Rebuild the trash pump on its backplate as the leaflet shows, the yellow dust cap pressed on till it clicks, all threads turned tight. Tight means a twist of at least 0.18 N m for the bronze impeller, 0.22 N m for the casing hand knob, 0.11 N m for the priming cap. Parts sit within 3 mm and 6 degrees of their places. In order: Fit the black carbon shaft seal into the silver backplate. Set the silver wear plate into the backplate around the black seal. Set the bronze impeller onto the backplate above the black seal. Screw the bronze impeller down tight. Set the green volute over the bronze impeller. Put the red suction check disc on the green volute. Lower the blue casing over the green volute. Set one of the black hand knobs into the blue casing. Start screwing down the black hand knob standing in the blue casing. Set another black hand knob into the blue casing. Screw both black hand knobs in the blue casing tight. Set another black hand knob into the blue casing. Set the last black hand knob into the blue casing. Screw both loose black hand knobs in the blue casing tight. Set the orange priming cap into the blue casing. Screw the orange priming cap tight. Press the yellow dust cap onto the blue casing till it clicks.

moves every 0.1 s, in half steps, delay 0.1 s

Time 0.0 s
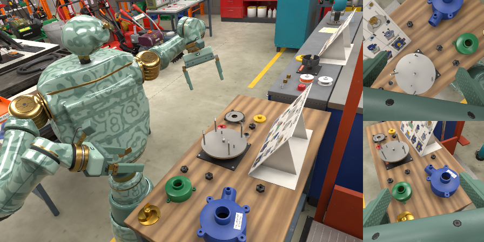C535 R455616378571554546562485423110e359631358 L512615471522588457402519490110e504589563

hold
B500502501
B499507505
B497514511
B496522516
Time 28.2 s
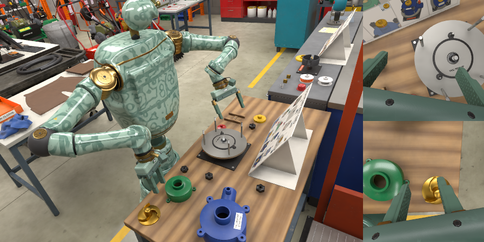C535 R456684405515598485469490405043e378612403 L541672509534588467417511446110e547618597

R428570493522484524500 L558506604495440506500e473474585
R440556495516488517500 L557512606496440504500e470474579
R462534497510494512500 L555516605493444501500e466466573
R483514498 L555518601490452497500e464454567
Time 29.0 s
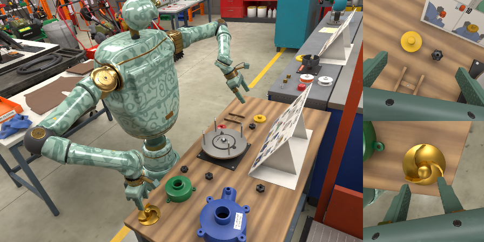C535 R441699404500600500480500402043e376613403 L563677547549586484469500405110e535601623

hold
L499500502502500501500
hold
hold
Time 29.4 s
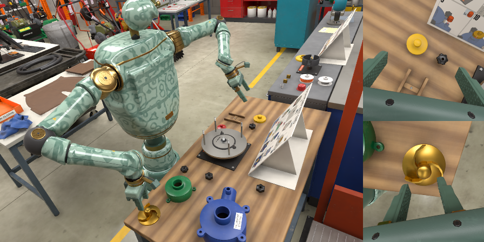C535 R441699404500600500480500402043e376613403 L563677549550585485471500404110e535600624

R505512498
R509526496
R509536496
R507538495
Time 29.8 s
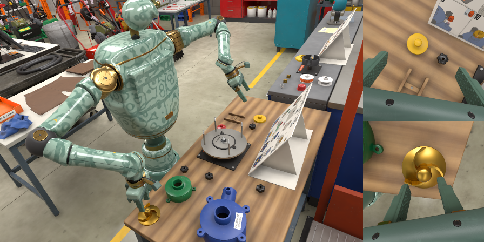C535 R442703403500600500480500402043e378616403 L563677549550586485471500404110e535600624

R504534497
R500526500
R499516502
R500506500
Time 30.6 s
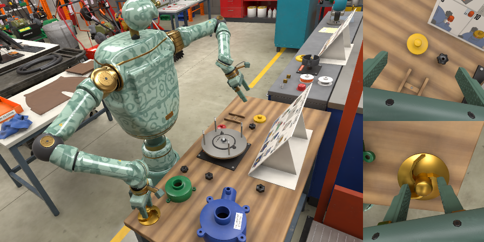C535 R443710403500600500480500402043e380619403 L563677549550586485471500404110e535600624

R500498500500500500468
hold
hold
hold
L500500500
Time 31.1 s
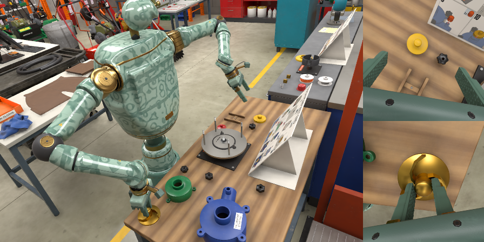C535 R443710403500600500481500402027e380619403 L563677548550586485471500404110e535600624

hold
hold
R500496500
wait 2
R499470502
R501442503500496500500
R510412512500480500500
R521394521500462500500
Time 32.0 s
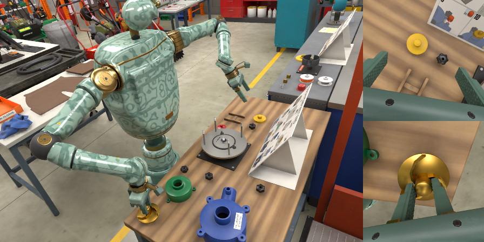C535 R443702403500600500483500401027e378615403 L563677548550586485471500404110e535600623

R537394538500448500500
R551406554500440500500
R563420567501434498500
R571430573501430498500
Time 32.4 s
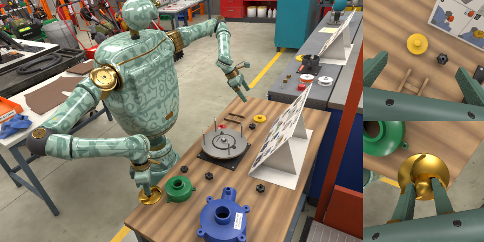C535 R451682412500600500521500402027e383614401 L563677548550586485471500404110e535600623

R575440578500426500500e595526480
R578448581500424500500e609520483
R580456582501422498500e619510490
R581462585503420499500
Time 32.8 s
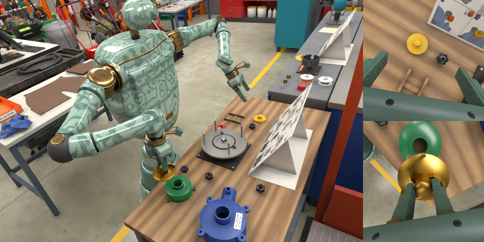C535 R467670428500600499568500427027e405619398 L563677548550586485471500404110e535600623

R581468585502420501500
R583472586500418500500
R583476586501418498500
R582480587501420498500
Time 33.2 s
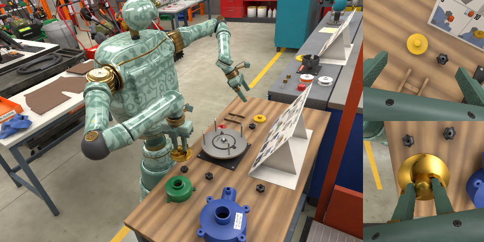C535 R485665445499600500597501477027e432617401 L563677548550586485471500404110e535600623

R582486587501422498500
R582490587501422498500e607486558
R583494588503426499500
R583500588503430499500
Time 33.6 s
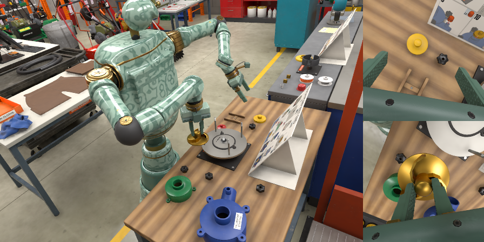C535 R502663463499600499594501534027e456613413 L563677548550586485471500404110e535600623

R584508587501434498500
R581516585501438498500
R574530577501446498500
R562544564502454496500e548524575
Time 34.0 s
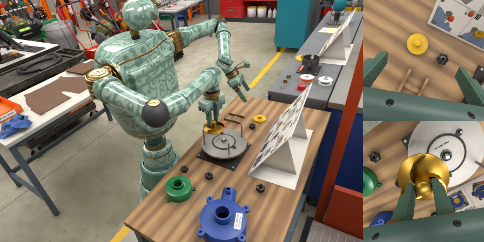C535 R519665481499600499569501573027e472610430 L563677549550586485471500404110e535600623

R539558539504470497500
R514566516503486499500
R502564501
R498556499
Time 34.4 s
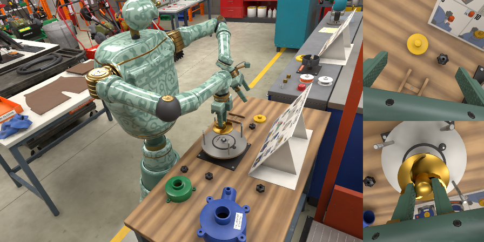C535 R526678488500600500554500584027e475618437 L563677549550586485471500404110e535600623

R498532499500500500500
hold
hold
hold
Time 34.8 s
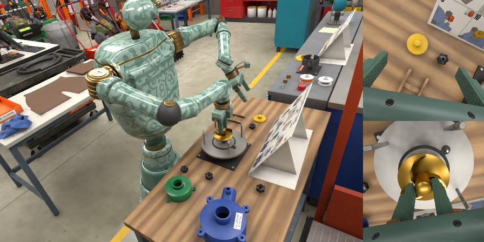C535 R526684488500600500553500584027e475621438 L563677549550586485471500404110e535600623

hold
hold
R498498499
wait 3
R500510500
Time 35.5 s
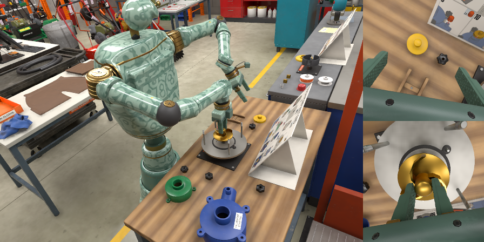C535 R526684488500600500554500584027e475621438 L563677549550586485471500404110e535600623

R503522499501500498500
R502528501
R500524500
R500514500
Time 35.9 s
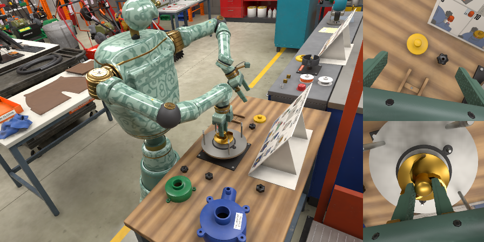C535 R526690488500600500554500584027e474624438 L563677548550586485471500404110e535600623

hold
R500500500
hold
R500500500500508500500
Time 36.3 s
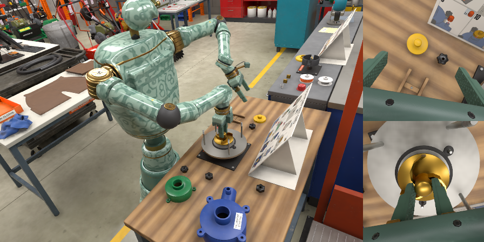C535 R526690488500600500554500584027e474624439 L563677549550586485471500404110e535600623

R500498500500546500500
R499498502500588500500e492528503
R499498502500610500500
R499498502500614500500e496518504
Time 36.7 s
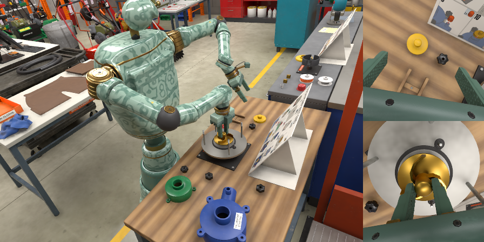C535 R526690488500600500589500546027e473628439 L563677548550586485471500404110e535600623

R498498504500614500500e499504502
R498498504500614500500e501500503
R498498504500614500500e501500503
R498498504500614500500e502498501
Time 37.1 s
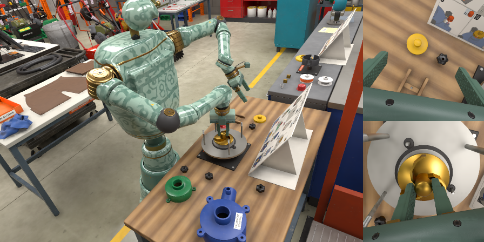C535 R526690488501600500594500466027e473629439 L563677548550586485471500404110e535600623

R500498504500616500500e501502503
R500498504500614500500e501502503
R500498504500614500500e501498503
R501498503500614500500e502496501
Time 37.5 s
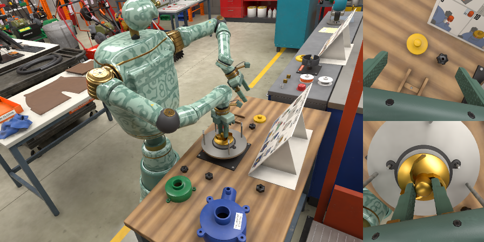C535 R526690488500600500539500408027e473629439 L563677548550586485471500404110e535600623

R501498503500614500500e501502503
R501498503500614500500e502502501
R501498503500616500500e502498501
R501498503500616500500e502498501
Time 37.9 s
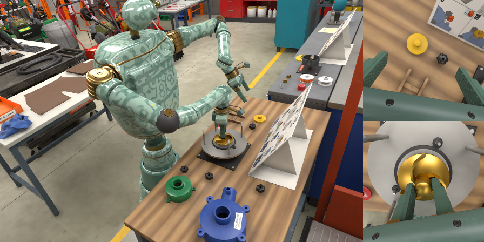C535 R526690488500600500458500409027e473629439 L563677548550586485471500404110e535600623

R501498503500614500500e501498503
R501498503500614500500e501500503
R501498503500614500500e501500503
R502498501500614500500e502500501
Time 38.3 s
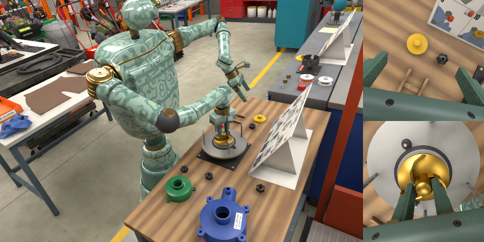C535 R526690488501600500405501470027e473630439 L563677548550586485471500404110e535600623

R502498501500614500500e502496501
R502498501500616500500e502500501
R502498501500616500500e501502503
R502498501500608500500
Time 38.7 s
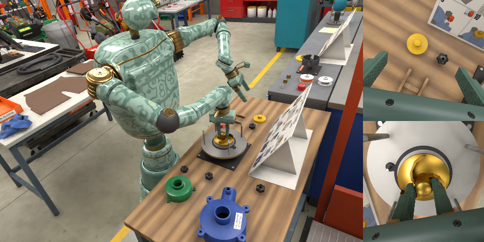C535 R526691488501600500413501550027e473630439 L563677549550586485471500404110e535600623

R502498501500568500500
R502498501502526501500
hold
hold
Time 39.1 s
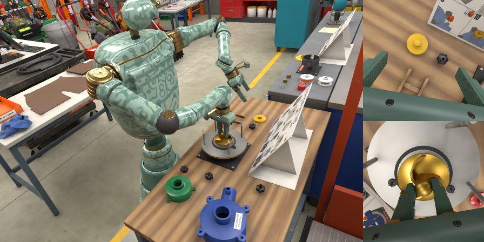C535 R526691488500600500433500574027e472632440 L563677549550585485471500404110e535600623

R502500501500500500515
hold
hold
R497498501502498501500
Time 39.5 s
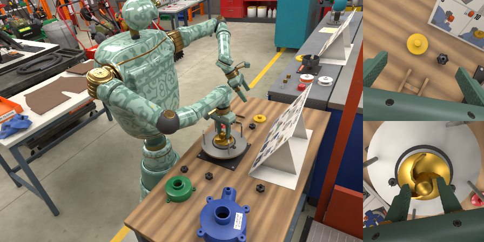C535 R527691488501600500433501574042e472631440 L563677549550586485471500404110e535600623

R496498500502472501500
R496498500500428500500
R498498499500394500500
R498498499500382500500
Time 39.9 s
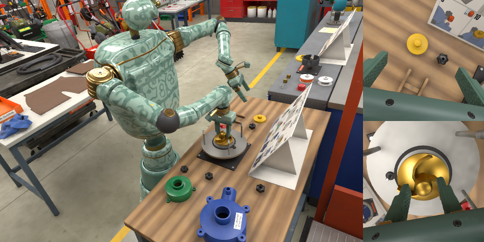C535 R526690488500600500408500538042e473628439 L563677549550586485471500404110e535600623

R500498500500380500500
R499498502500380500500
R499500502500382500500
R500500500502382501500
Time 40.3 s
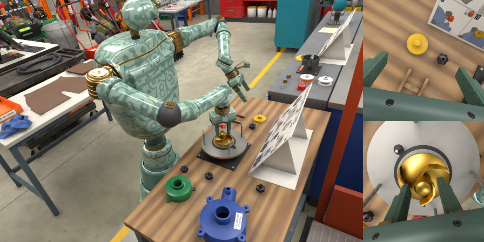C535 R526690488500600500411500455042e475621439 L563677549550586485471500404110e535600623

R498498499502380501500
R498498499501380498500
R499498502501380498500
R499500502500380500500
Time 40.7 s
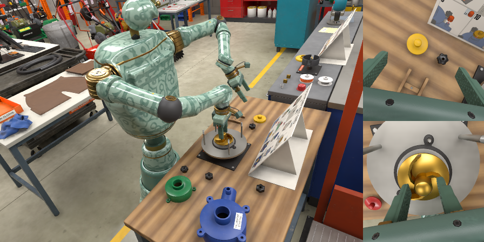C535 R526690488500600500476500403042e477616439 L563677549550586485471500404110e535600623

R500498500500382500500
R498498499500382500500
R498500499500380500500
R500500500500380500500
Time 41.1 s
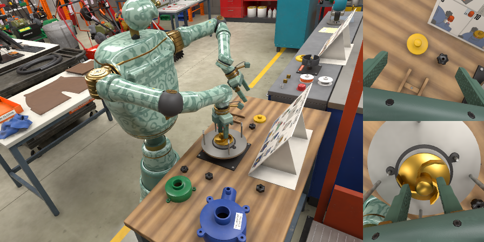C535 R526690488500600500558500419042e478611440 L563677549550586485471500404110e535600623

R500498500502380501500
R500498500502380501500
R498500499500382500500
R498498499501382498500e502490501
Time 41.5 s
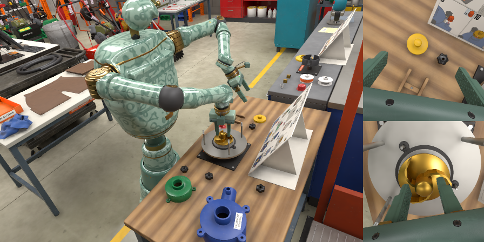C535 R526690488500600500600500491042e479607441 L563677549550586485471500404110e535600623

R497500501500380500500
R500498500500380500500
R500498500500380500500
R498500499502380501500
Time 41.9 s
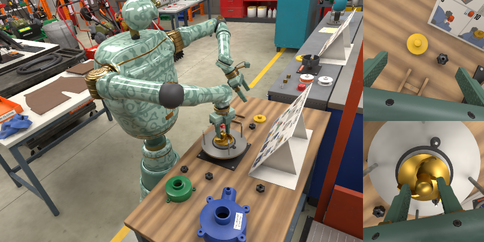C535 R526690488501600500572500570042e480604442 L563677549550586485471500404110e535600623

R498500499500402500500
R500498500500440500500
R500498500500474500460
R500500500500492500460
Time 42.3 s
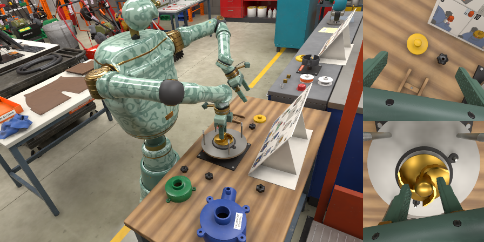C535 R526690488500600500530500595027e480603443 L563677549550586485471500404110e535600623

R498500499500500500473
hold
R500500500500526500500
R500500500500572500500
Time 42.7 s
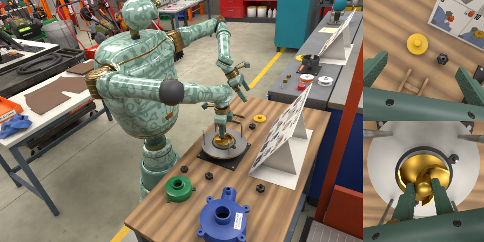C535 R526690488500600500536500593027e480603443 L563677549550586485471500404110e535600623

R500500500500608500500
R498500499500620500500
R498500499500620500500
R498500499499620502500e496520494
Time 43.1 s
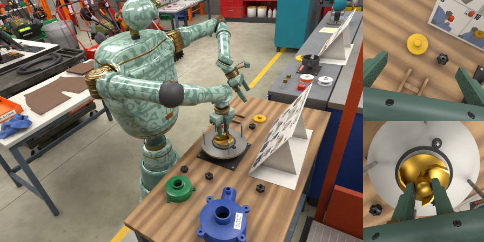C535 R526690488501600500592499538027e479605442 L563677549550586485471500404110e535600623

R498500499499622502500
R498500499500622500500
R498500499500622500500
R498500499500620500500
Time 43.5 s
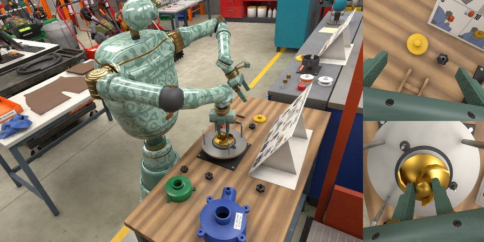C535 R526690488501600500589499454027e479609440 L564677549550586485471500404110e535600623

R497500501500620500500
R496500500500622500500
R496500500500622500500
R496500500500620500500
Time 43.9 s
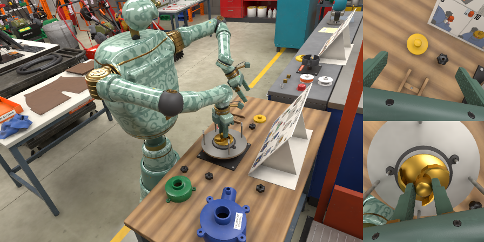C535 R526690488501600500521500402027e478613439 L564677549550586485471500404110e535600623

R497500501502620501500e493530496
R497500501502622501500
R496500503502622501500
R496500503502620501500
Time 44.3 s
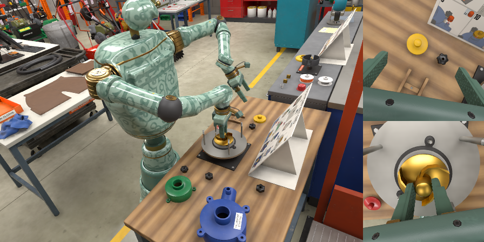C535 R526691488501600500439500421027e476618439 L563677549550586485471500404110e535600623

R496500503500620500500
R496500503500620500500
R496500503502620501500
R498500504502620501500
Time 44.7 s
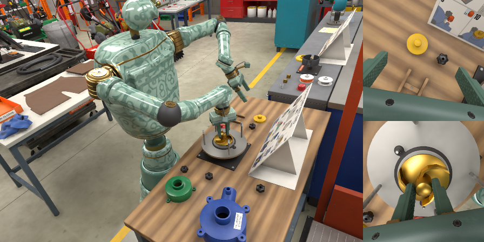C535 R526691488500600500400500496027e475624439 L563677548550586485471500404110e535600623

R498500504502620501500
R498500504500622500500e488538505
R498500504500596500500
R499500502500548500500
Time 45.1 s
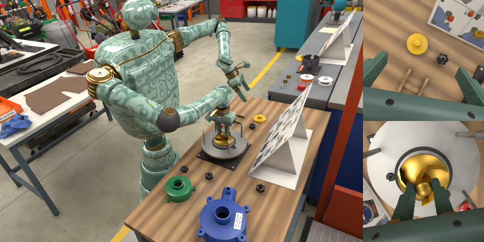C535 R526691488500600499428500570027e473630439 L563677549550586485471500404110e535600623

hold
hold
R499500502503500499500
hold
hold
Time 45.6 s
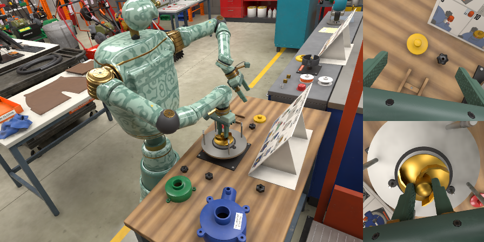C535 R526691488500600500432500574027e472631439 L563677549550586485471500404110e535600623

R499500502500500500515
hold
hold
hold
